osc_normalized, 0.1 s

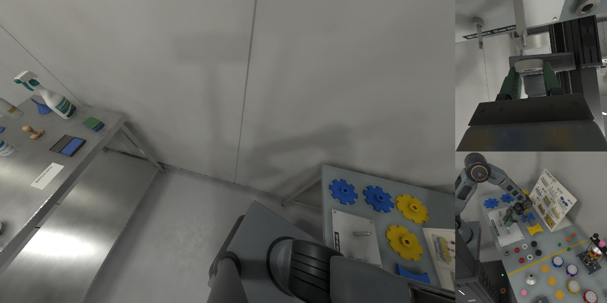R 130 -286 998, -20 68 -70, -96 -28 -1, 40. Base. Camera -2 204 1600, 43 28 -86, 55 -83 0

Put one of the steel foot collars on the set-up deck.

[0.000, 0.000, 0.000, 0.000, 0.000, 0.000, 0.37, 0.011, 0.000, 0.007]
